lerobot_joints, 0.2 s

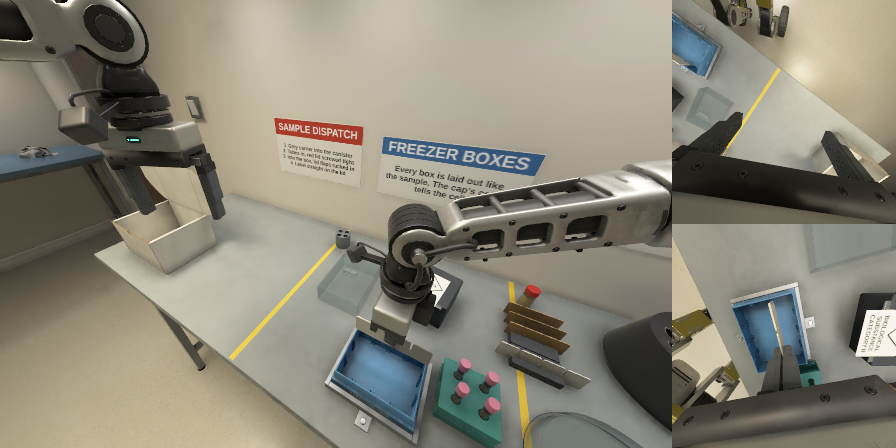R joints 105 25 -110 115 -83 73 20, 354 -57 115, 0 -1 -100, 92 -40 0, 1. L joints -28 130 42 102 125 -89 36, 402 287 312, 0 0 -100, 0 100 0, 110. Torso joints 408. Base. Camera 128 11 481, 83 10 -55, 12 -99 0
{"right_j1.pos": 105.3, "right_j2.pos": 24.7, "right_j3.pos": -109.6, "right_j4.pos": 115.4, "right_j5.pos": -82.7, "right_j6.pos": 72.8, "right_j7.pos": 20.4, "right_grip.pos": 1, "left_j1.pos": -27.9, "left_j2.pos": 130.0, "left_j3.pos": 42.2, "left_j4.pos": 102.1, "left_j5.pos": 125.3, "left_j6.pos": -89.0, "left_j7.pos": 35.7, "left_grip.pos": 100, "t1.pos": 407.9, "forward.pos": 0.0, "left.pos": 0.0, "turn_left.pos": 0.0}

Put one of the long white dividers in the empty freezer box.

{"right_j1.pos": 103.2, "right_j2.pos": 23.8, "right_j3.pos": -111.0, "right_j4.pos": 115.0, "right_j5.pos": -85.4, "right_j6.pos": 71.1, "right_j7.pos": 21.4, "right_grip.pos": 0, "left_j1.pos": -27.9, "left_j2.pos": 130.0, "left_j3.pos": 42.2, "left_j4.pos": 102.1, "left_j5.pos": 125.3, "left_j6.pos": -89.0, "left_j7.pos": 35.6, "left_grip.pos": 100, "t1.pos": 407.9, "forward.pos": 0.0, "left.pos": 0.0, "turn_left.pos": 0.0}
